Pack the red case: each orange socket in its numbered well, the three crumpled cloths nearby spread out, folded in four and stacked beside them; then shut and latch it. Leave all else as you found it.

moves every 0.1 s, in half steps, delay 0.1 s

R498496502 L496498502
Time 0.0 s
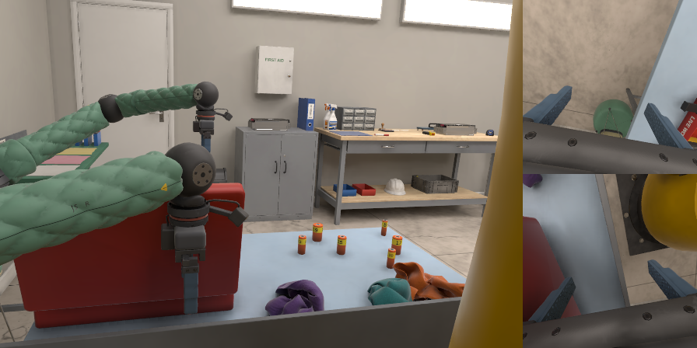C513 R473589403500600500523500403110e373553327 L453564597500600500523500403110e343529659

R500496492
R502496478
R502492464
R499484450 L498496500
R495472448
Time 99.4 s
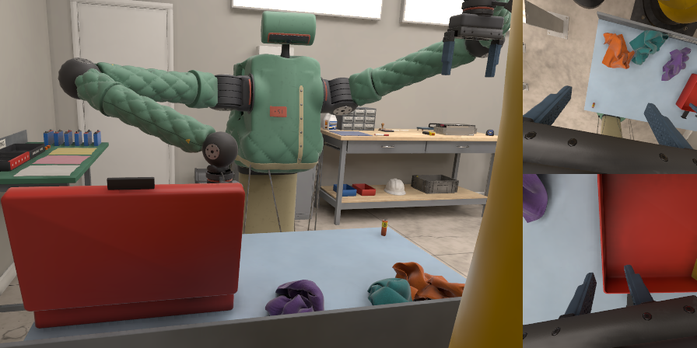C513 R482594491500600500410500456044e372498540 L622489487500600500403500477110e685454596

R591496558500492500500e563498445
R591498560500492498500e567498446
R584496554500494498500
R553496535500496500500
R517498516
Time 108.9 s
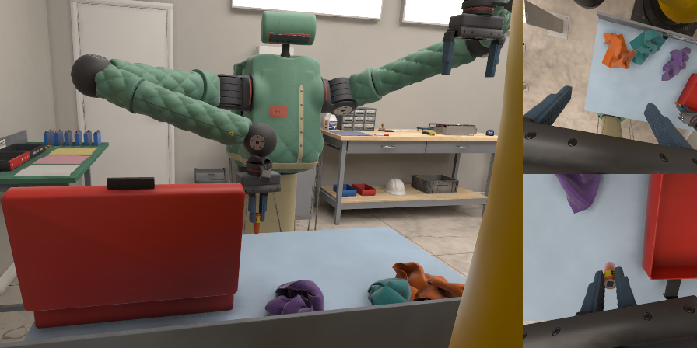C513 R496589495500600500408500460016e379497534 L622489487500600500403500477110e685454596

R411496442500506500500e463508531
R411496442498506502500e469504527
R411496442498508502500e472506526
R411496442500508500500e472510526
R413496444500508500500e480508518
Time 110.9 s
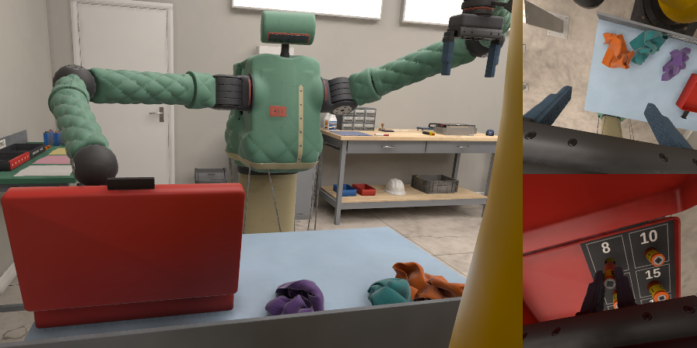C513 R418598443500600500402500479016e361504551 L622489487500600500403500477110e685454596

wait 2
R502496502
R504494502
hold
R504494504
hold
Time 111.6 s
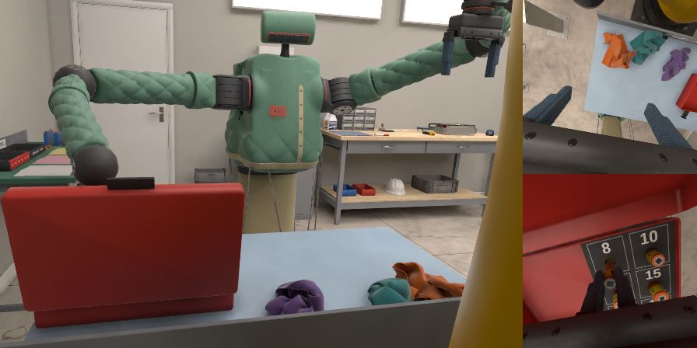C513 R419598443500600500402500479016e361503551 L622489487500600500403500477110e685454596

hold
hold
R502498502
R502502504
R500506504
R500510504
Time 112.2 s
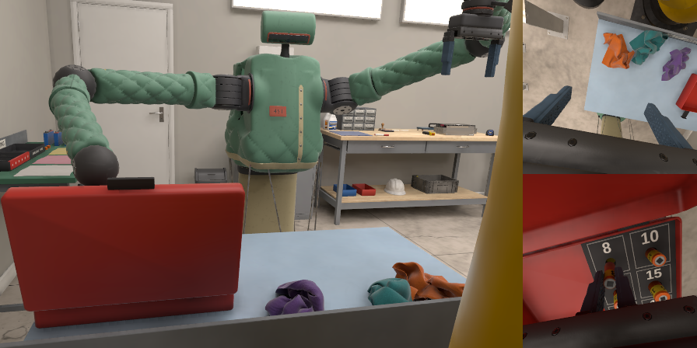C513 R419599444500600500402500479016e361504551 L622489487500600500403500477110e685454596

R500512504498500502500
R500516504
R502516504
R502516502
R502514502
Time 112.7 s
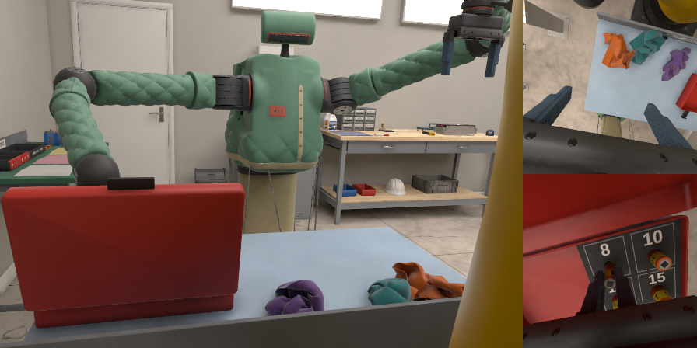C513 R419604444500600500402499479016e362506551 L622489487500600500403500477110e685454596

R500512502
R500506502
R502502504
hold
hold
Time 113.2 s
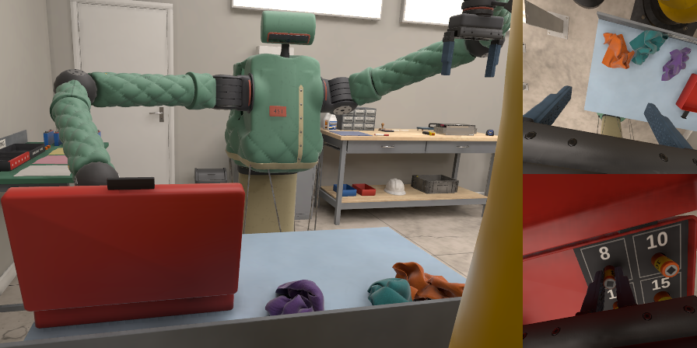C513 R418607444499600499402499479016e362507550 L622489487500600500403500477110e685454596

hold
R500496502500500500528
hold
R502496502
hold
hold
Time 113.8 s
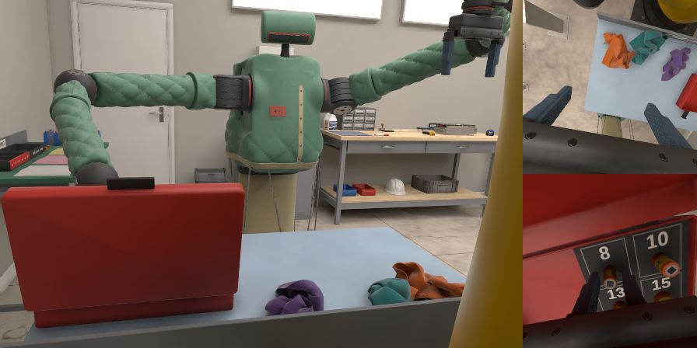C513 R418607444500600500402500479044e362507550 L622489487500600500403500477110e685454596

hold
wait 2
R502486504
R502474504e513494485
R503456506500498500500e509484491
R509444509
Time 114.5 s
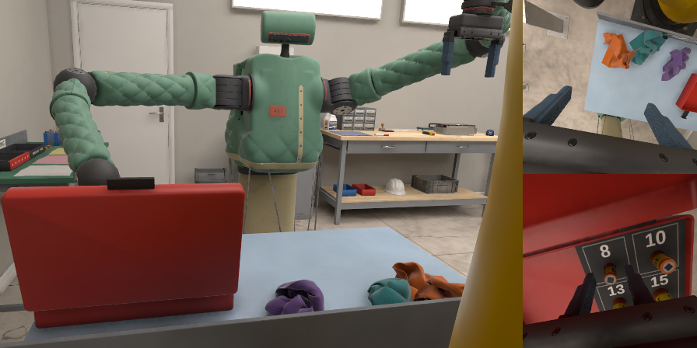C513 R419602444500600500402500478044e362504551 L622489487500600500403500477110e685454596

R525446514500494500500
R548454520502486500500
R572470524502480500500
R592484530500476500500e531496465
R597494535500472500500e536494461
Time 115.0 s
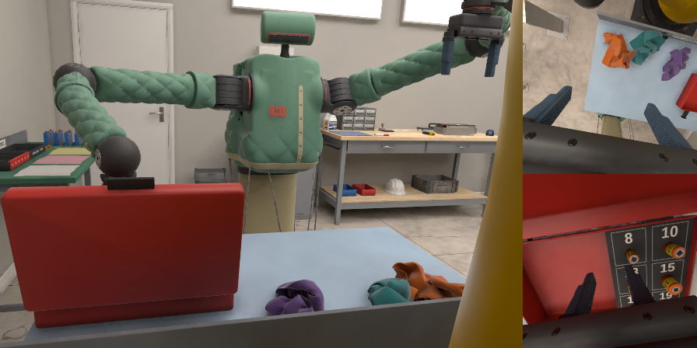C513 R436593450500600500407500462044e363502550 L622489487500600500403500477110e685454596

R603494537500470500500e538498459
R603494537500470498500e544498454
R599494537500472498500e544496456
R601496537500472500500e550498452
R603496537500472500500e553502450
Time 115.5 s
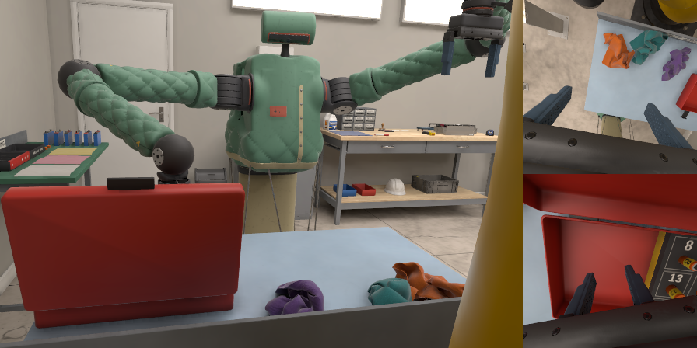C513 R464593460500600500421500438044e371500541 L622489487500600500403500477110e685454596

R601494535500472500500e555502451
R601494535500470500500e563498447
R599498537500470500500e561502451
R603494535500472498500e569502448
R603494537500472498500e573498448
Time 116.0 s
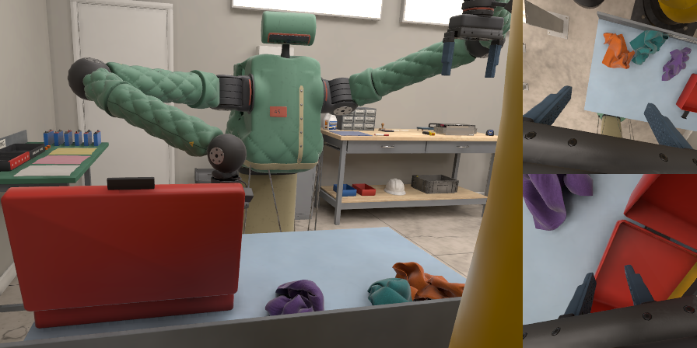C513 R489592468500600500439500421044e384498530 L622489487500600500403500477110e685454596

R601496537500472500500
R599498535500472500500
R592506532500472500500
R586522528500474500500e576514456
R572538520500478500500e574522460
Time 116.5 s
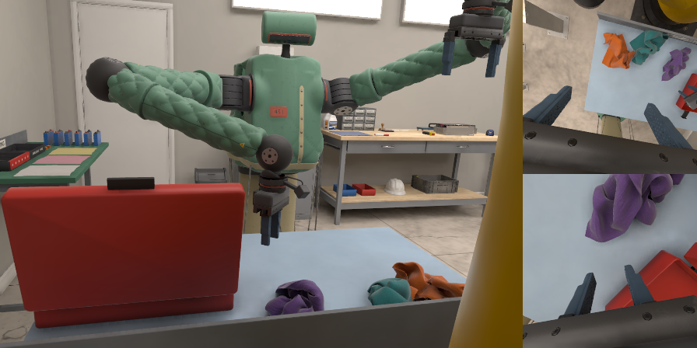C513 R515595476500600500462500408044e402499519 L623489487500600500403500477110e685454596

R557546515500480500500e563530467
R543550512500484498500e552536474
R529540509500488498500e540530481
R516524505
R508506503498496500500
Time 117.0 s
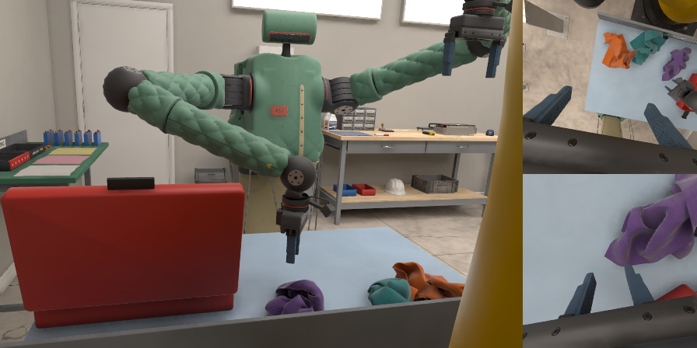C513 R526607478500600500474500403044e413504514 L623489487500600500403500477110e686453596

R502502504
hold
hold
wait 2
R496498500
R494498499
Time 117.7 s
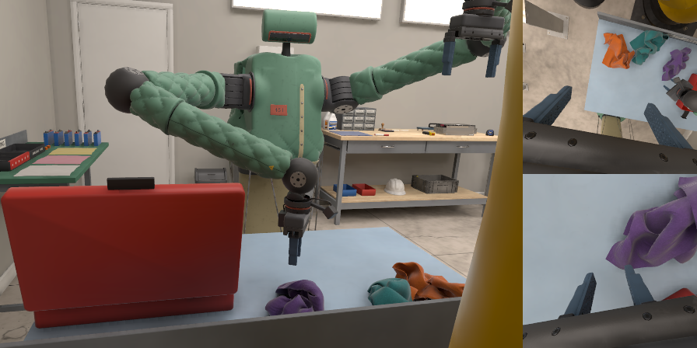C513 R526607478500600500475500403044e413505514 L623489487500600500403500477110e686453596

hold
hold
hold
R500504502
R500512500
R500526500
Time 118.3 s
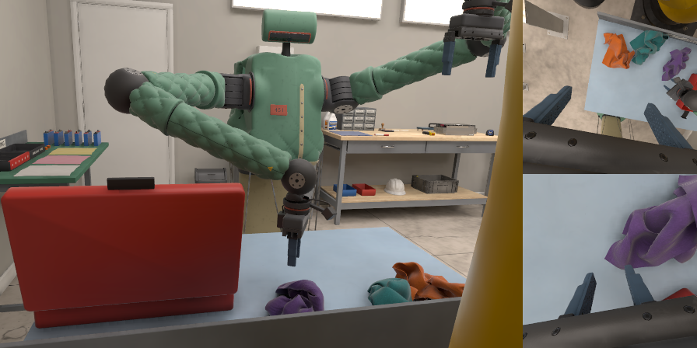C513 R526609478500600500475500403044e413506514 L623489487500600500403500477110e686453596

R500538498
R498546498502502500500
R500544498e523530492
R500542500e523526492
R500532500
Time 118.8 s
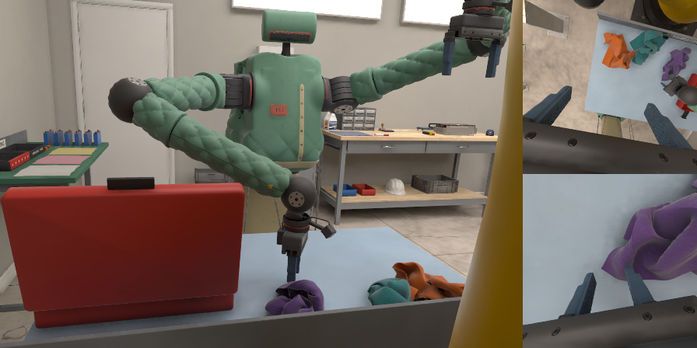C513 R526620477500600501474501403044e416512513 L623489487500600500403500477110e686453596

R500522502
R500514502
R498508502
R498504500
hold
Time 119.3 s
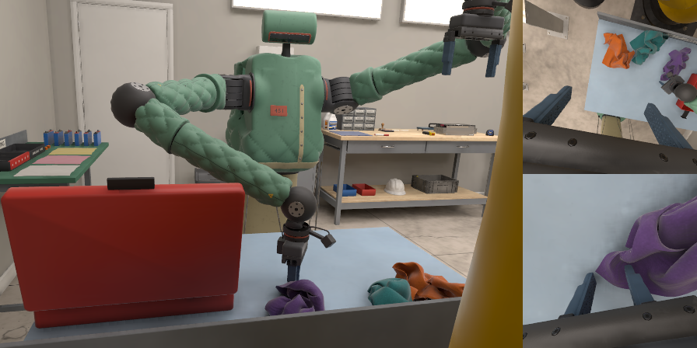C513 R526624477500600500474500403044e417514512 L623489487500600500403500477110e685453596

R498504502
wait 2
R498504502500500498460
R498504502500500498460
R498504502502500500460
R498504504502500500490
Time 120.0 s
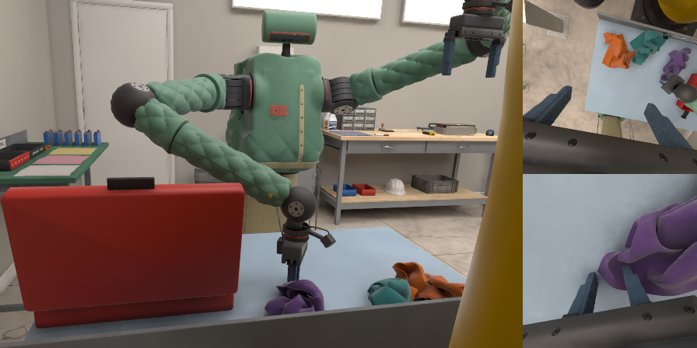C513 R526624477500600500474500403006e417514512 L623489487500600500403500477110e685453596

R498504504502500500495
R498504504
hold
hold
hold
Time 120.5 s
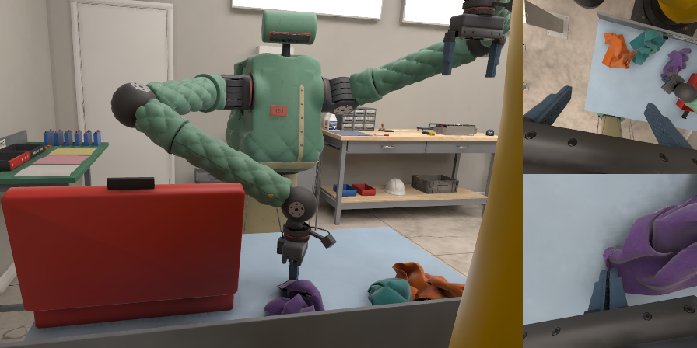C513 R526624477500600500474500403003e417514512 L623489487500600500403500477110e685453596

hold
R498498504 L497500506500502500460
R497490506 L499506510500506500460
R497478506 L499514514500512500460
R500464504 L498520520500516500500
R499452506e504482498 L500528526500522500461
R499442508e498474500 L499534530500526500500
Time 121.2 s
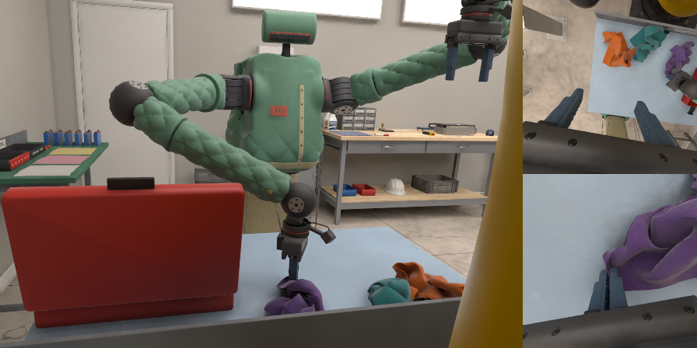C513 R526619477500600501474501403003e415511513 L623494490500600500401500487059e689456599

R499432506e498470500 L499540534500530500500
R499432508500500500500 L501546536500534500500
R499424506 L501546536500536500500
R499428508 L499548538500534500500e517530508
R499426508 L499546538500534500500e515526507
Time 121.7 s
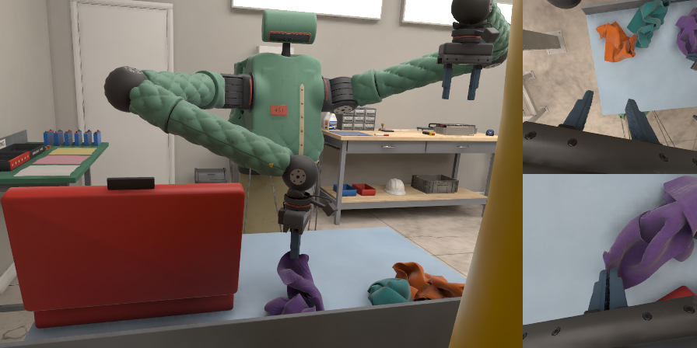C513 R526599479500600500474500403003e412502514 L623508500500600500402500521049e695464604

R499426508 L501546538500536500500e515530507
R497424508 L501550538500536500500e515534507
R499426508 L499548538500534500500
R499426508 L499546538500534502500
R499428510e502472502 L499546536500534502500
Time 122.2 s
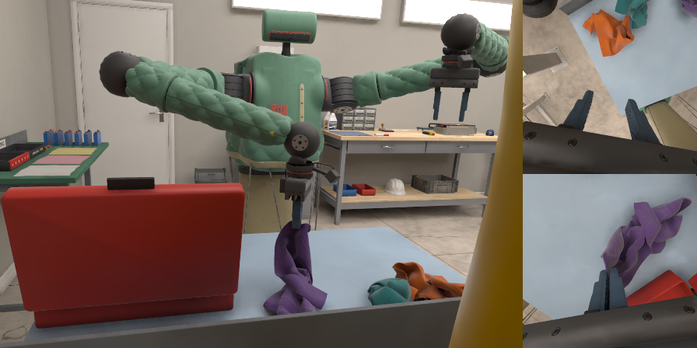C513 R526582481500600500474500403003e409493516 L624520508500600500413500549049e701472611

R501428516e504468502 L497544534495530506500
R504430520e502474502 L493544534493528509500
R506432527e502476502 L491542531491524513500
R507434533e504472502 L489540529488522517500
R509436537500500500500 L488538527488518523500
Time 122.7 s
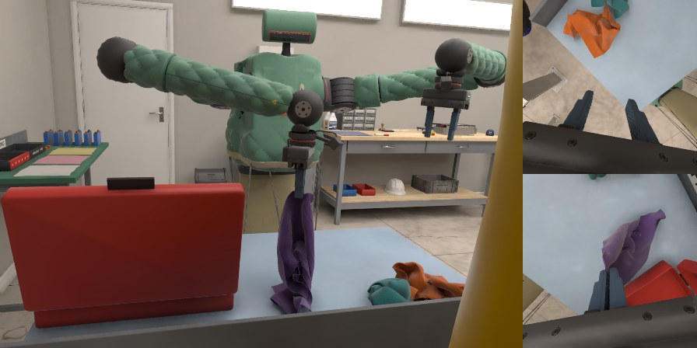C513 R528563486500600500474500403003e407483519 L623533517491599495429498570049e708482620

R509438539 L488536525486516527500
R510440541 L486534523484514527500
R510438543 L484536525483514529500
R510440543e512472501 L484534525485516529500e516540544
R508438543e510468503 L484534525485516529500
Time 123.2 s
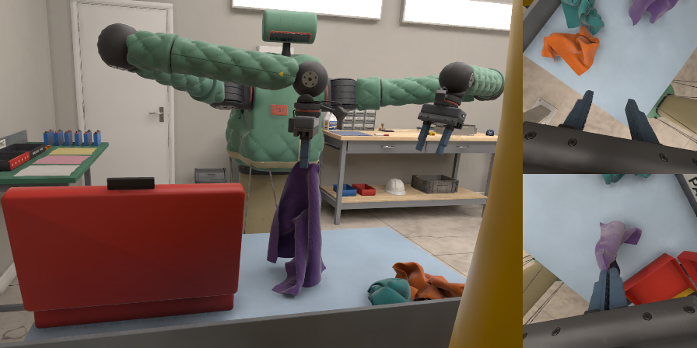C513 R531547496500600500474500403003e407475520 L620544523465593484442492581049e714494636

R508438543e512472501 L484532525484514527500
R510440541e514478499 L486532525484514527500
R510438543e516472501 L486534527483514529500
R510438543 L486532527485514529500
R510438543 L486530527485514529500
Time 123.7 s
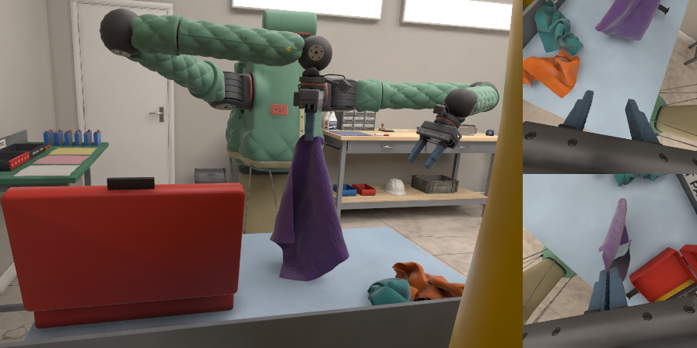C513 R534530508500600500474500403003e409466522 L616553530441577478456491589049e717504650

R508438543 L486532527483516529500
R508438543 L486532527483516529500
R510440543e518468504 L488530527484514527500
R509444539e520468504 L490528525486512525500
R507448537e518476502 L490526523488512523500
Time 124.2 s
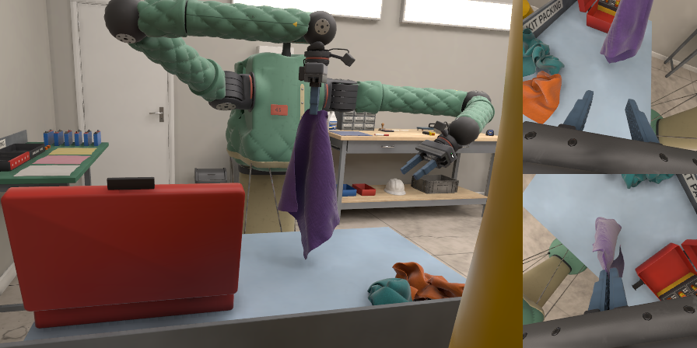C513 R538513520500600500474500403003e411457525 L613563537419554478472496596049e718512659

R505458531e516484499 L490520519488510519500
R504466522e514488499 L491514515491508515500
R501476516e512490499 L493508511495506510500
R499484512 L495504508497504506500
L495500506498502504500
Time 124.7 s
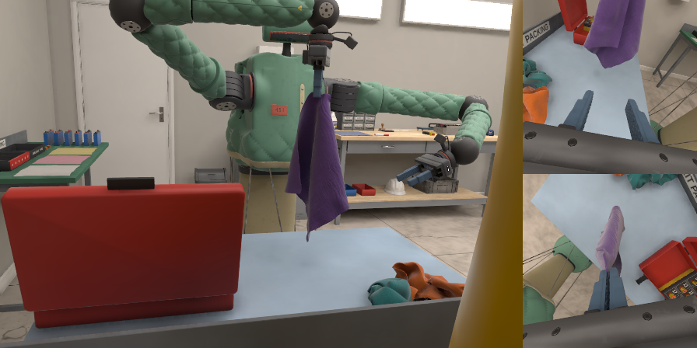C513 R540506525500600500474500403003e413452526 L612567540411542480478500598049e718515661

R498496504
hold
hold
hold
hold
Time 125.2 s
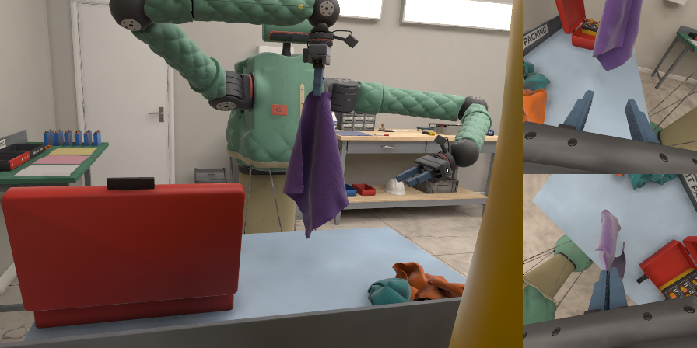C513 R540505525500600500474500403003e413452526 L612568541411541481479500598049e718516661

L496496502
R496498504 L496494504
hold
L496496502
hold
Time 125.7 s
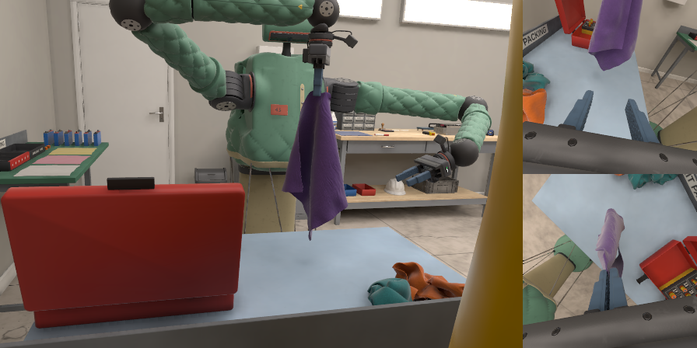C513 R540505526500600500474500403003e413452526 L612567541411541481479500598049e718515661

hold
hold
hold
hold
hold
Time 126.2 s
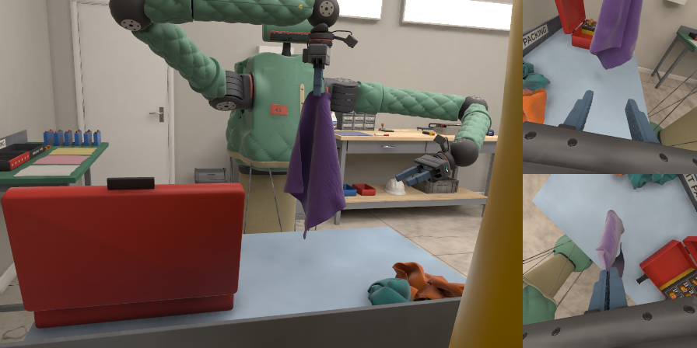C513 R540505526500600500474500403003e413452526 L612567541411541481479500598049e718515661

hold
hold
hold
hold
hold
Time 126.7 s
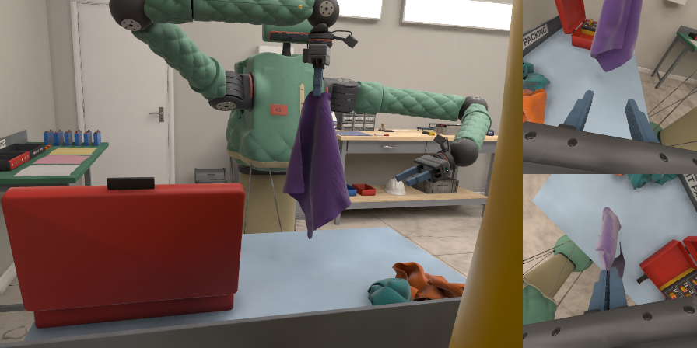C513 R540505526500600500474500403003e413452526 L612567541411541481479500598049e718515661

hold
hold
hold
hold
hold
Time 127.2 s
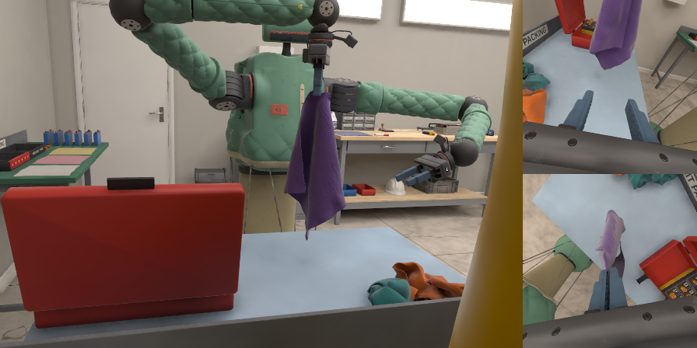C513 R540505526500600500474500403003e413452526 L612567541411541481479500598049e718515661

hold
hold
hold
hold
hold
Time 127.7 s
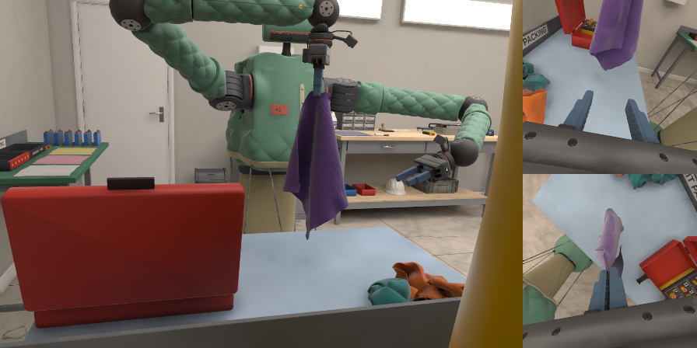C513 R540505526500600500474500403003e413452526 L612567541411541481479500598049e718515661

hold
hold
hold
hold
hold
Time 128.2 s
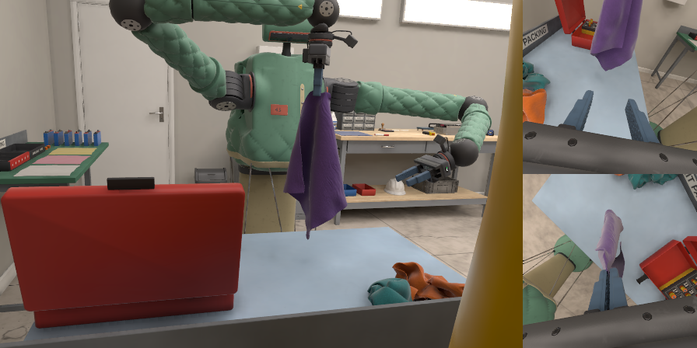C513 R540505526500600500474500403003e413452526 L612567541411541481479500598049e718515661

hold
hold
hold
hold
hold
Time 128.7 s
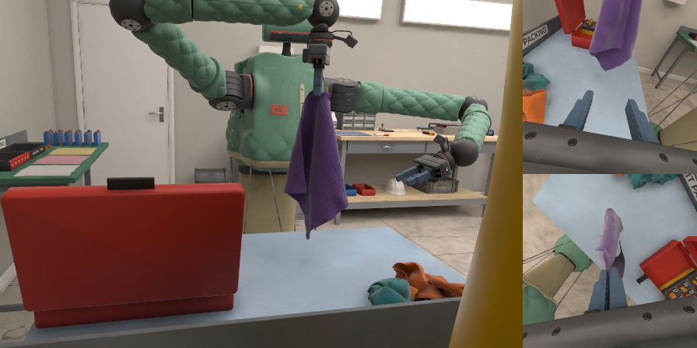C513 R540505526500600500474500403003e413452526 L612567541411541481479500598049e718515661

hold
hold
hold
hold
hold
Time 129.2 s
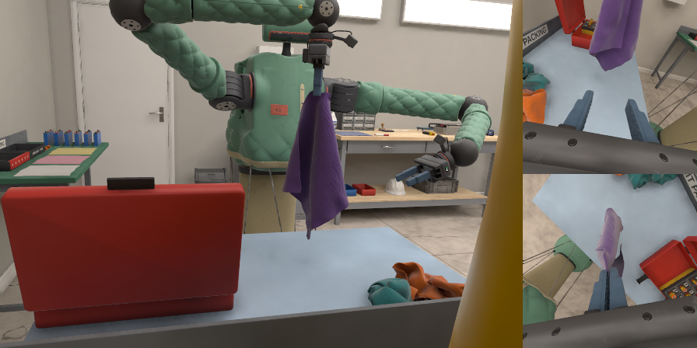C513 R540505526500600500474500403003e413452526 L612567541411541481479500598049e718515661

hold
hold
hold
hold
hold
